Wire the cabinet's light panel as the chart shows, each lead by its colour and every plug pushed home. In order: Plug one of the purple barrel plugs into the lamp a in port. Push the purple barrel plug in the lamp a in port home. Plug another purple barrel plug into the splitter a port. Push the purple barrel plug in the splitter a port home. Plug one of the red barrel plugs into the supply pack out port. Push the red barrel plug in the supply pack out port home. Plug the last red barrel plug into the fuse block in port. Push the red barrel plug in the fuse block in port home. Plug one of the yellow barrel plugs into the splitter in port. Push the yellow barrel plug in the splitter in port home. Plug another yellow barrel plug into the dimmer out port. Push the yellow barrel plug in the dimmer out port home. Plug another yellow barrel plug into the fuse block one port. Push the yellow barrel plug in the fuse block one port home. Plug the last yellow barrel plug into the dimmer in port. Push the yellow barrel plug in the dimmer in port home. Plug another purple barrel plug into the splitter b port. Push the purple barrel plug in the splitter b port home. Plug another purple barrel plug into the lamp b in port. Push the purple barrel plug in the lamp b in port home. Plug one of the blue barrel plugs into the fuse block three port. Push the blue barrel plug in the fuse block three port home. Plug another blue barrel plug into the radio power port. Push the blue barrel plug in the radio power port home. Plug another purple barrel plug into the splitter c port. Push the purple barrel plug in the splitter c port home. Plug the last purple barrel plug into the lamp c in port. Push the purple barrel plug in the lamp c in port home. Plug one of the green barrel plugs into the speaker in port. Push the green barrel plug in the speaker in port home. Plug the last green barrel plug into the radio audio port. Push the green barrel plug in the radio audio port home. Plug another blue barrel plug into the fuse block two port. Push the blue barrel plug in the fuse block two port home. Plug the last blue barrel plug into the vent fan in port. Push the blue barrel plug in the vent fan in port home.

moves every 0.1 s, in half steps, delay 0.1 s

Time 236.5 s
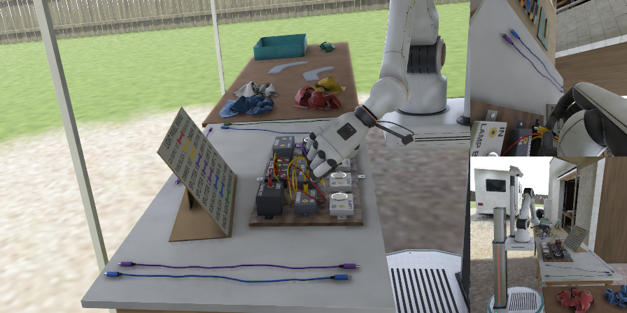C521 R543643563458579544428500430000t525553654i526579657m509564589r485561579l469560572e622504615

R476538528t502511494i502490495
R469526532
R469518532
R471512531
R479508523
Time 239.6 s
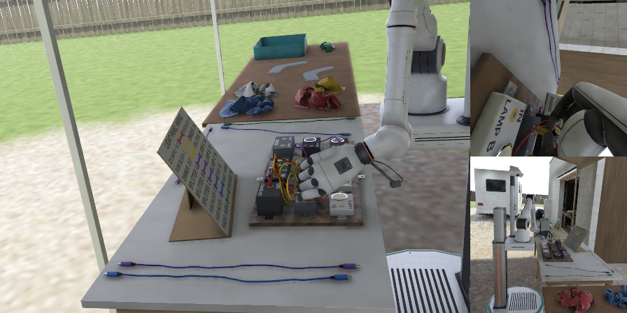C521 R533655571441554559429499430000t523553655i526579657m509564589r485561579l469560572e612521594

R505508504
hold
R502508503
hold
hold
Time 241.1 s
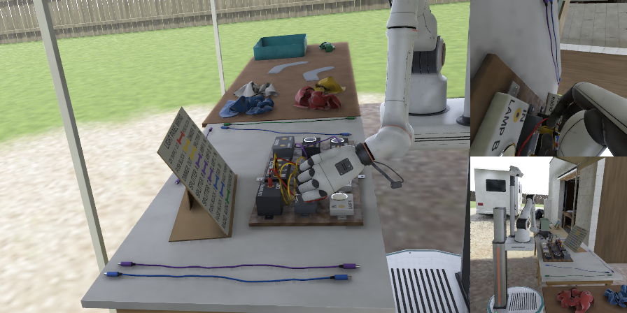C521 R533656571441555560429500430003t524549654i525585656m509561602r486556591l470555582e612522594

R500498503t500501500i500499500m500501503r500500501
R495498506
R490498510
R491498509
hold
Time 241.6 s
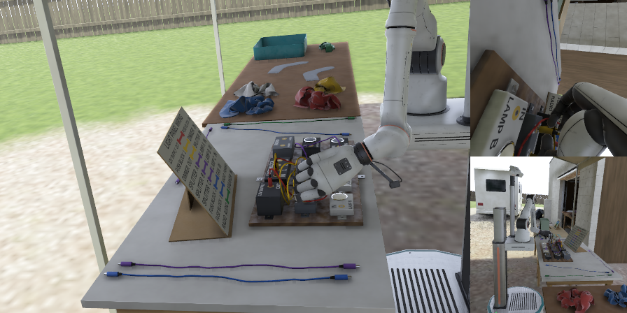C521 R532656572441555560429500430005t524548655i525586657m509561605r486557594l470555585e611521594

hold
R501498502t500502500i500497500
Rt500504500i501495500
Rt500504500i501495500
Rt500504500i501494500
Rt500498500i500494500
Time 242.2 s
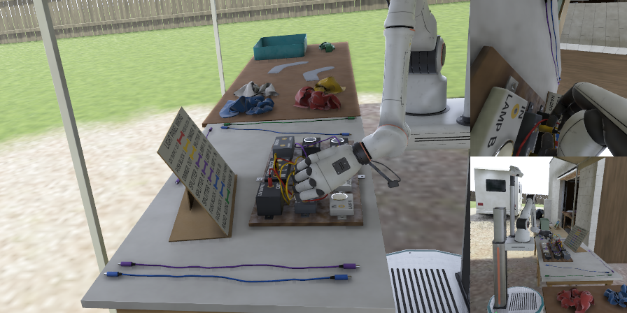C521 R532656573441555560429500430000t524551655i526582657m509561605r486557594l470555585e611521595

Rt501505497i501493496m500500499r500500498l500500499
Rt502513493i503487492m500500496r500500496l501500496
Rt503520491i504483489m500499495r500500496
Rm500500495r500500496l501501496
Ri503484491m500500495r500500496l501501496
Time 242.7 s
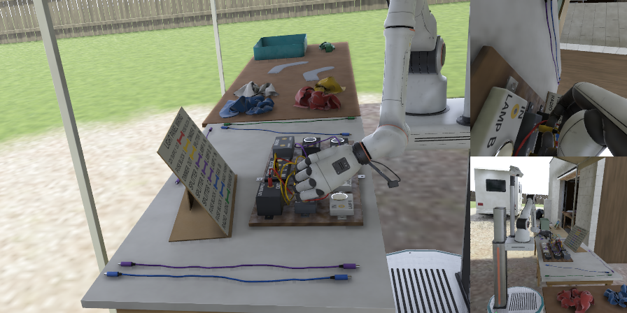C521 R532656573441555560429500430000t525552654i526579656m509561601r486557590l470555581e611521595

Rt502517492m500500495r500501496
Rm500500496r500501496l501501497
Rm500500496r500501496l500501497
Rm500500496r500501496l500501497
Rm500500496r500501496l500501497
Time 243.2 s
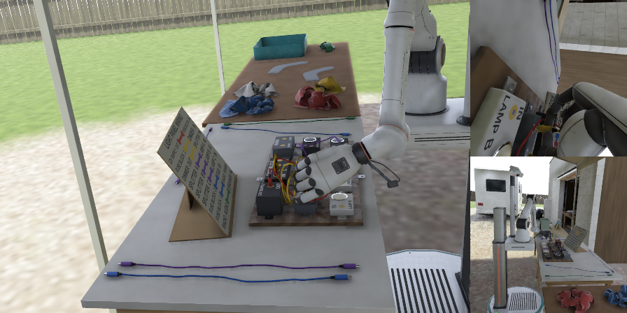C521 R531656572441555559429499430000t525553654i531579657m509561594r486558584l470557576e611521595

R505502506
R506504508m500502498r499502498l500501498
R507504510
hold
Rm500501499r500502499l500501499
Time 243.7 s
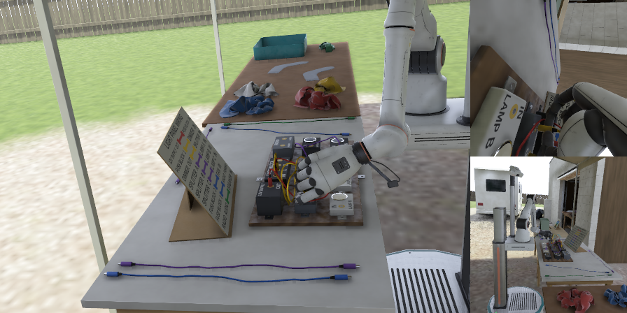C521 R531655573441554559429499430000t525553654i531580657m509563590r486559580l469559573e611521595

hold
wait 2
R503506508
R504508509
R505510511
R505512511
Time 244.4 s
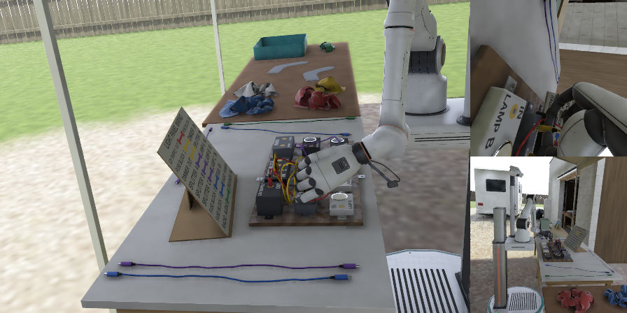C521 R531656573441555559429499430000t525553654i531579657m509564589r486561579l469560572e611521595

R505514511
R505518511
R507520512
R507520512
hold
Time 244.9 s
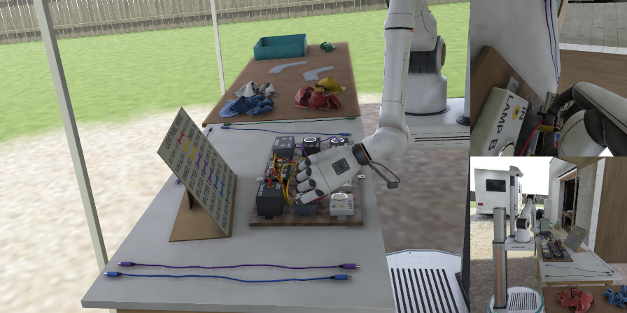C521 R531656573440555559429498430000t523554652i531580656m509564589r486561579l469560572e610522594

hold
hold
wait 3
R505510511
R506504508
R506504508
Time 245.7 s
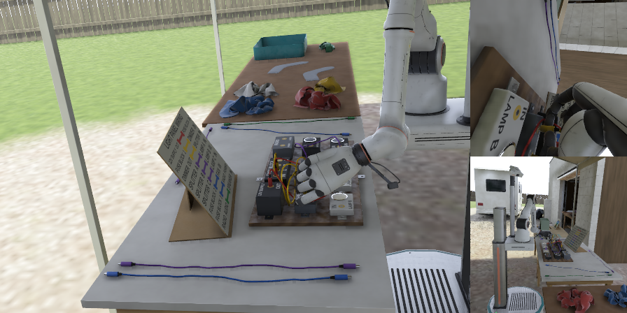C521 R531657573441555559429498430000t522555652i531580656m509564589r486561579l469560572e610522594

R504504509
hold
hold
R505502506
R505500506
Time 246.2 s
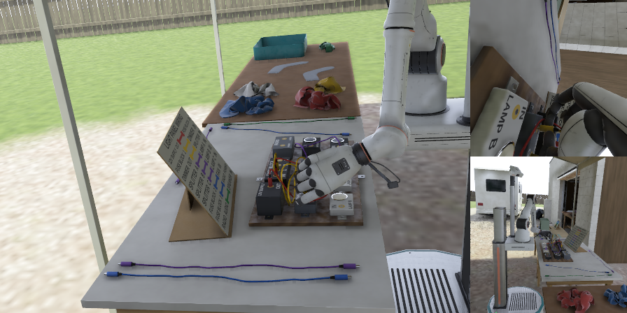C521 R531656573441555559429499430000t523554653i531580657m509564589r486561579l469560572e610522594

Rt503510496i498487493m500499503r500499502l501499502
Rt502501500i496497497m500499508r500499506l502497508
R503502508502500499500t501494501i495504499m500496512r500495510l501498508
Rt501494502i497506500m499498511r500497511l501497510
Rt501494501i498506500m499500508
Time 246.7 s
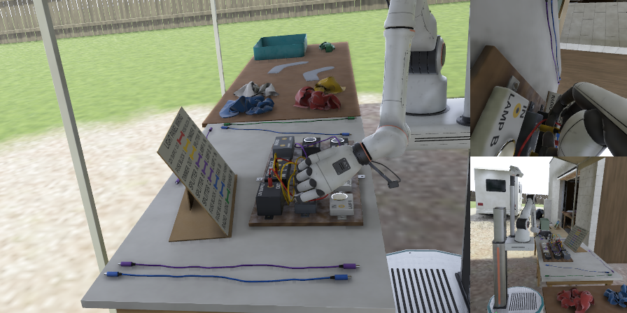C521 R532656573441555560429499430000t524552654i527582656m509562597r486559586l470557578e611521594

Rt500497501i498503501m500502505r500500503
Rt500499500i499500500r500500502
R500498500t500501500
R502496499
R502496499
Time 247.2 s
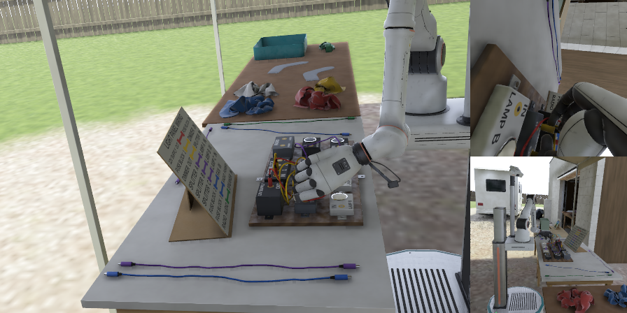C521 R532657574441555560429500430006t524547655i525587657m509562605r486557594l470555584e610522594

hold
R500498500
Rt500504500i501495500
hold
Rt500504500i501495500
Rt500503500i500495500
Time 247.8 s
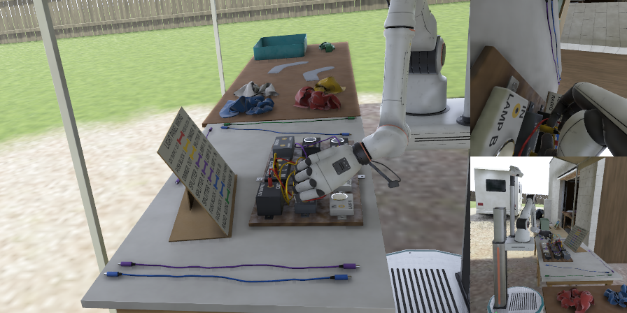C521 R532656573441555560429500430001t525550655i526583657m509562606r486557594l470555584e611521594

Rt500502498i500496498m499500499r500501499
Rt501510495i502490494m500500496r500501497l500501497
Rt502517491i503484490m500499495r500500496l501500496
Rt502518492i503483491m500500495r500500496l501501496
Rm500500495r500500496l501501496
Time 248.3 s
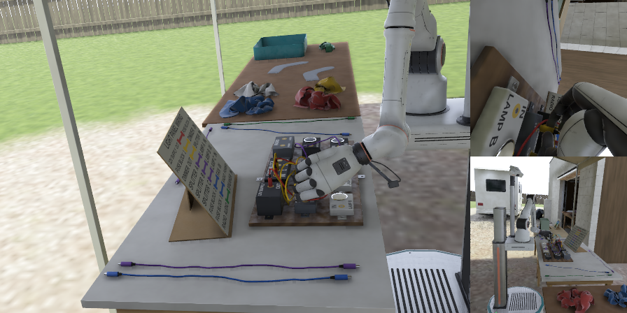C521 R532656573441555560429500430000t525553654i526580656m509562602r486557591l470556582e611521594

Rt502516492m500500496r500500496l501501496
Rm500500496r500501496
Rm500500496r500501496l500501497
Rm500500496r499501496l500501497
R502500503m500500496r499501496l500501497
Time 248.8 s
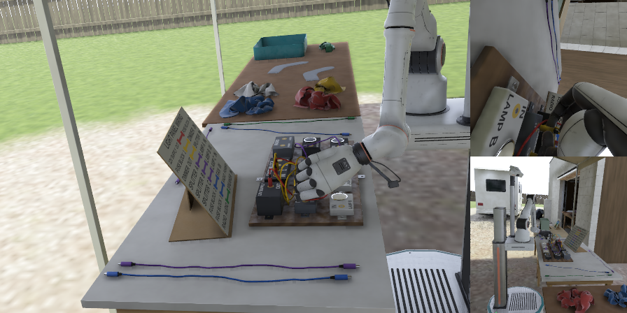C521 R532656573441555560429500430000t525553654i526580656m509562595r487558585l471557577e611521594

R505500504m500500496r499501497l500501497
R505502504
R505506504m500502498r500502498l499501498
R504508505
R503510508
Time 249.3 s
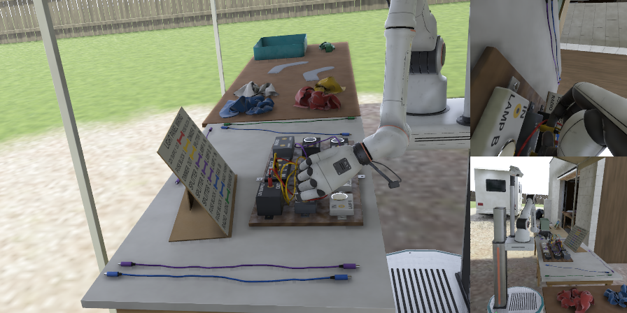C521 R532656573441554560429499430000t525553654i526580656m509563590r486559581l469559573e611522594

R503514508m500500499r499502499
R505518506
R505518506
R504516509
hold
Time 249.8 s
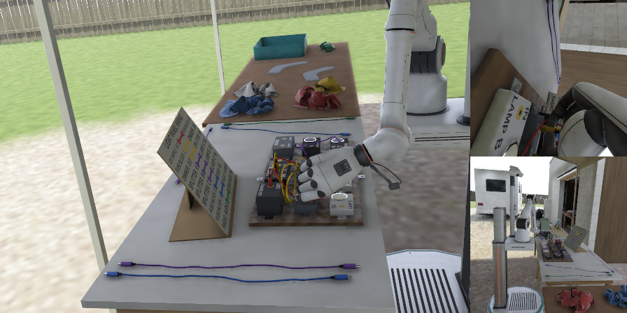C521 R532657573441555559429499430000t523554653i526580656m509564589r485561579l468559572e610522593

hold
R503508508
R504502505
R504502505
R504502505
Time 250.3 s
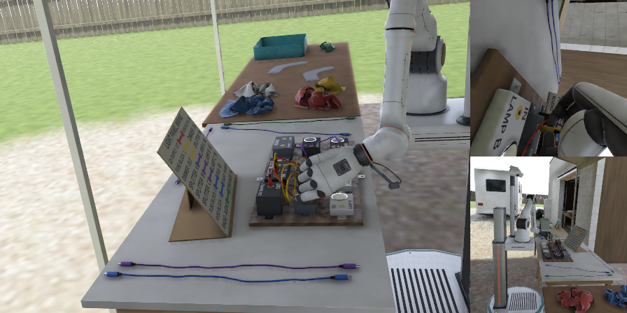C521 R532657573441555559429499430000t523554653i526580656m509564589r485561579l468559572e611522594

hold
hold
R502504506
R502506506
R502508506
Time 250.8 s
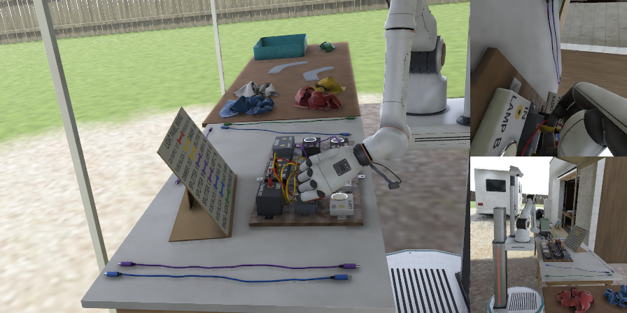C521 R532657573441555559429499430000t524554653i526580656m509564589r485561579l468559572e611522594

R503510508
R503512510
R503514510
R503518510
R503520510
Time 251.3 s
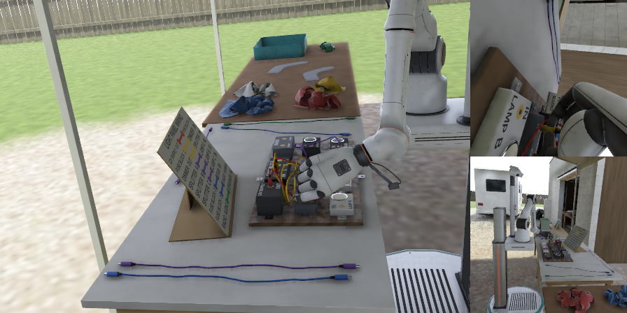C521 R532657573441555559429499430000t523554653i526580656m509564589r485561579l468559572e610522594

hold
R504514509
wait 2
R504510509
R504506509
R504504509
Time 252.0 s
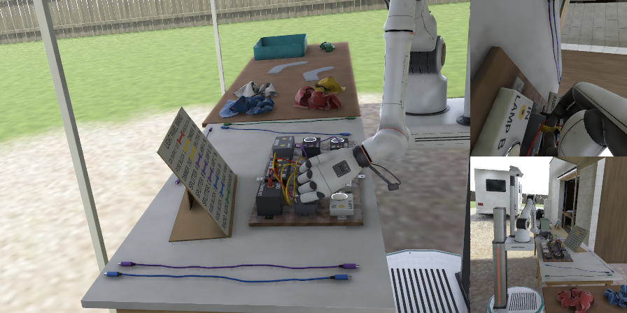C521 R532658573441555559429499430000t523554653i526580656m509564589r485561579l468559572e610523593

R504502509
hold
hold
R503502508
R503500508
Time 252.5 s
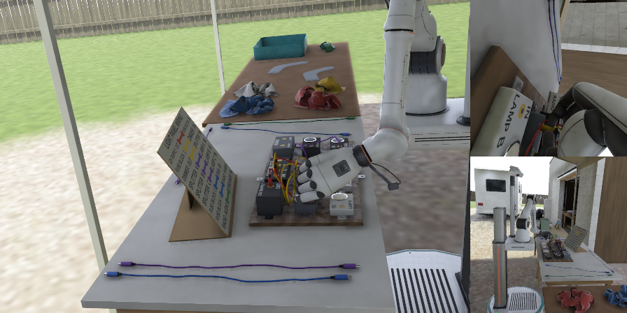C521 R532658573441555559429499430000t524554653i526580656m509564589r485561579l468559572e610523594

hold
hold
R504494502
R504490499
R502490499
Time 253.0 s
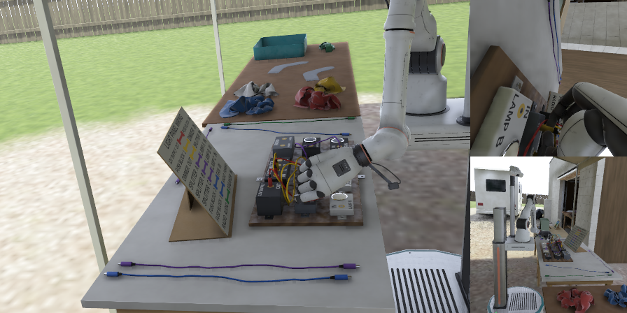C521 R532658573441555560429500430000t525553654i526580656m509564589r485561579l468559572e610522594

hold
hold
hold
R503498500
R503500500
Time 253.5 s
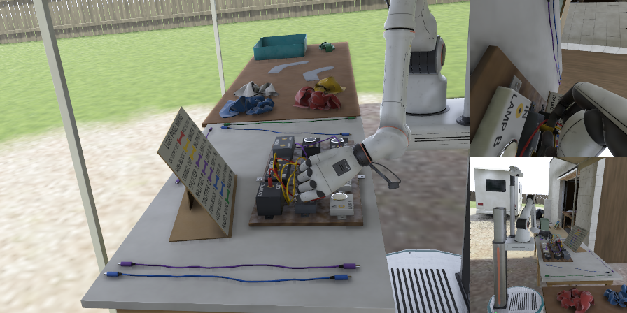C521 R532657573441554560429500430000t525553654i526580656m509564589r485561579l468559572e610522594

R502504503
R502506503
hold
hold
hold
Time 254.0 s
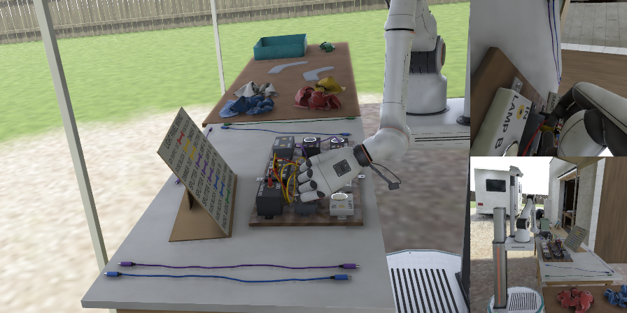C521 R532657573441554560429499430000t524553654i526580656m509564589r485561579l468559572e610522593

R500504507
R500502510
R500504510
R500506510
R501510509
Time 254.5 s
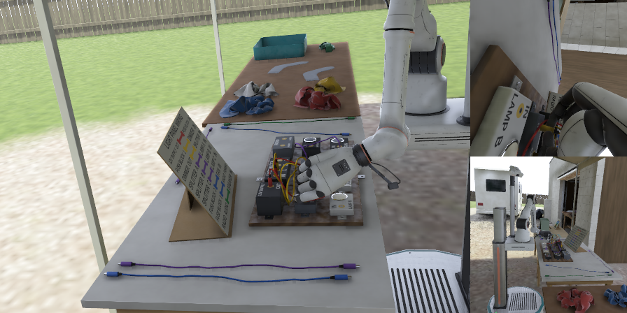C521 R532657573441555559429499430000t524553653i526580656m509564589r485561579l468559572e610522594

R501510509
R501510509
hold
hold
hold
R502504506
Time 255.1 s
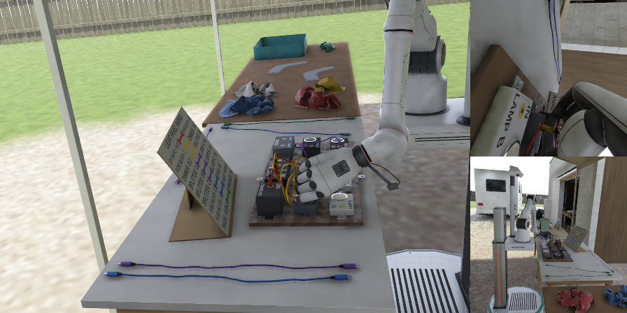C521 R532658573441555559429499430000t524554653i526580656m509564589r485561579l468559572e610523594

R502500503l501500501
R502500503t502511495i502488494m500499504r500499502l501499502
R502500503t501500499i501499498m500499508r500498506l502497507
Rt500493501i499506500m499498515r501495510l501497510
Rt500492501i499507500r500497511l501498509
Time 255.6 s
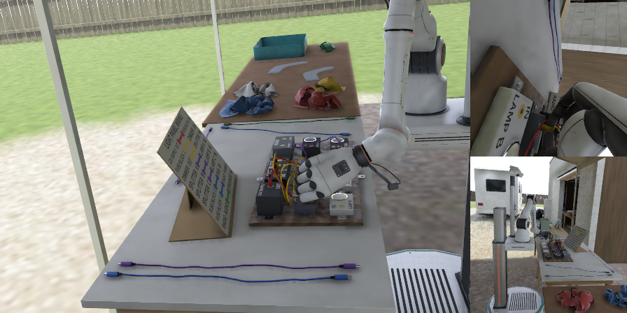C521 R532658573441555560429500430000t524553654i526581656m509563592r485560582l469558574e610523594

Rt500492502i499507501
Rt500497501i499503501m500501503r500500503l501500503
Rr500500502
Rt500499500i500501500
R506492495496500495500
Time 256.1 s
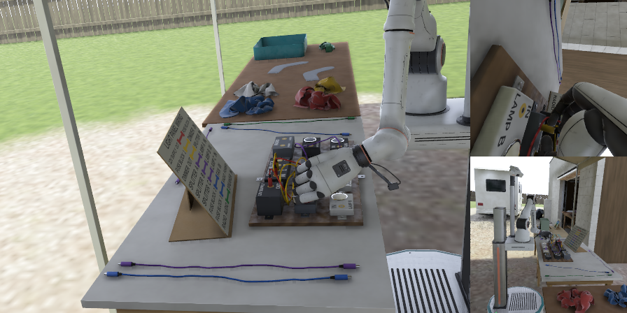C521 R532658573441555560429500430009t524545655i525589657m509562605r486557593l470556584e610523594

R513484491491500491500
R521470482486500488500
R528458477480498483500
R527444476476496480500
R525432480475494479500
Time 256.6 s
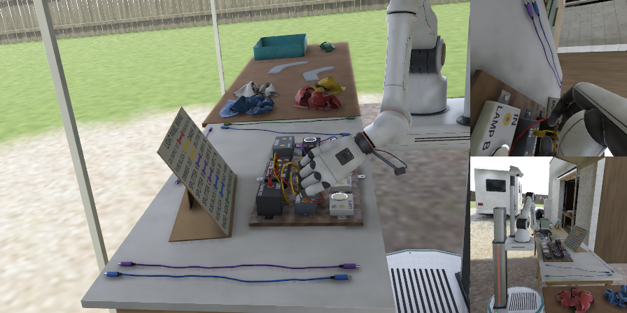C521 R537652568447567552430499429011t524544655i525590657m509562605r486557594l470556584e614515600

R521424482473490480500
R519422486473488483500
R517420485474486484500
R513424483475486486500
R508436474478486487500
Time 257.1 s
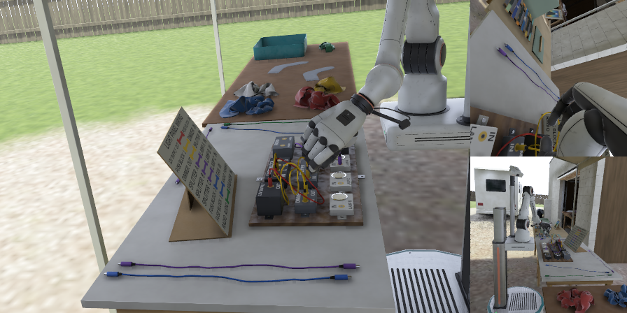C521 R543635562454583530436492423011t524544655i525590657m509562605r486557594l470556584e625500625

R504450465481486484500
R498466457481488481500
R494480455481492477500
R492490459480498473500
R492492469480502473500
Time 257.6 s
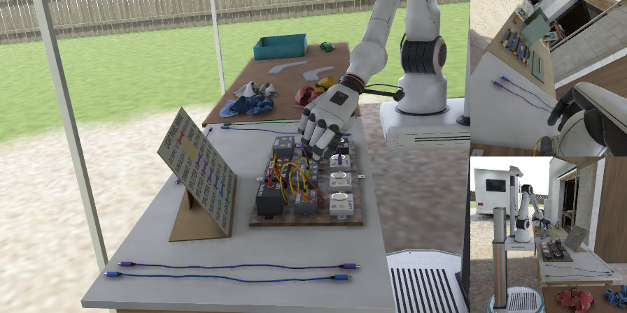C521 R544624549468594508443487419011t524544655i525590657m509562605r486557594l470556584e629497634

R496494481485502479500
R497494490491502487500
R498494494494502492500
R498494494494500495500
R500494493494500495500
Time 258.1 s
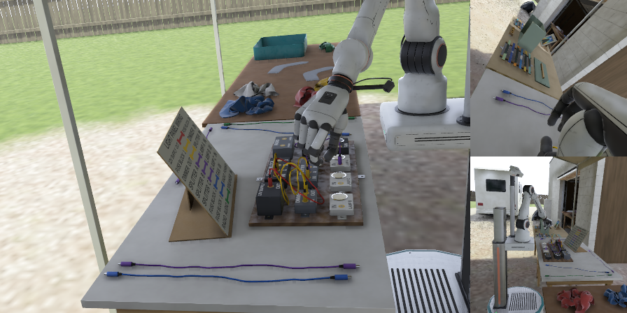C521 R544624544482598498440488421011t524544655i525590657m509562605r486557594l470556584e626498633

R499496496495502494500
R499498498497502492500
R499498498498502494500
R499498496497502492500
R500498493496500491500
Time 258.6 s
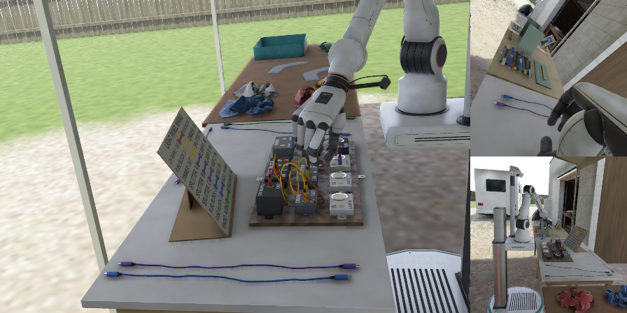C521 R543623543487599494439487422011t524544655i525590657m509562605r486557594l470556584e624498632

R497498482490500483500
R495496469484500475500
R492498459483494473500
R491498450485488476500
R492502439489480481500
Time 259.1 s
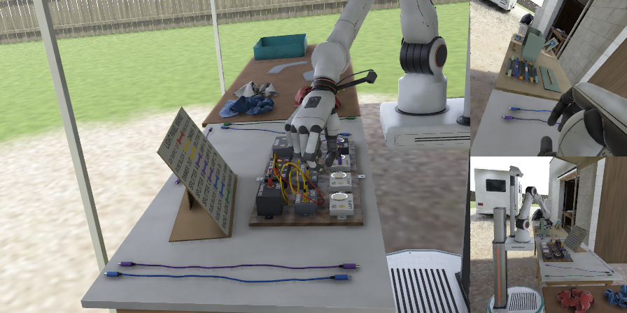C521 R543624534507598483439491421011t524544655i525590657m509562605r486557594l470556584e618501628

R493510433490476483500
R492520431493474483500
R492530434494474485500
R495540442494476485500
R496548454494476485500
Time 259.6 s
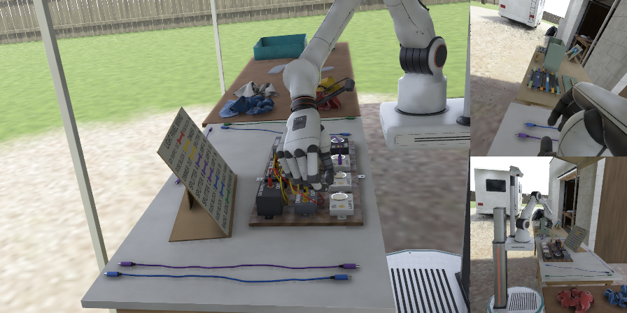C521 R542629516527595483458495410011t524544655i525590657m509562605r486557594l470556584e602512616

R494556462495476484500
R496562468497480482500
R499566478497482482500
R499568486498484484500
R500566493497488490500
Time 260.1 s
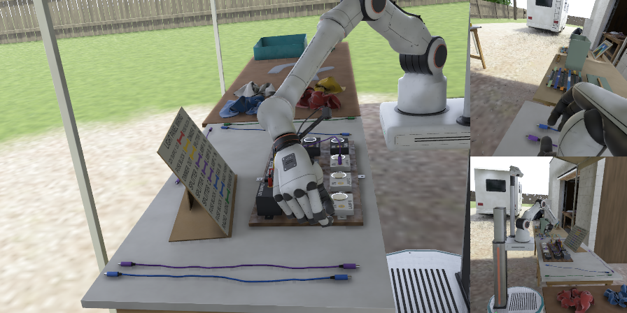C521 R542645507545589489477500403011t524544655i525590657m509562605r486557594l470556584e585533604

R500562497498492494500
R502544499498498497500
R503528500
hold
R501500502
